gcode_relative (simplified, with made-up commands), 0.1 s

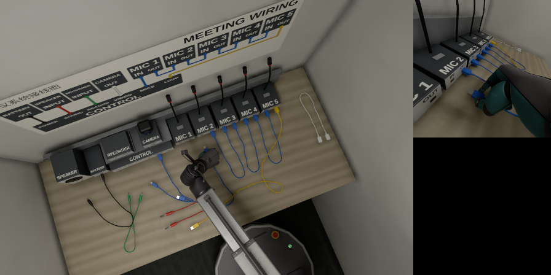R 778 29 42, 33 2 -94, 0 -100 -2, 0, tips 15 35 121, 16 61 122, 7 32 77, -8 29 71, -17 29 63. Base. Camera 611 104 1404, 17 -7 -98, -42 -91 0

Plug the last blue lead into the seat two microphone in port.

G91 G1 X9.5 Y-2.5 Z-1.4 A0.3 B-0.1 C-1.8 S0.0
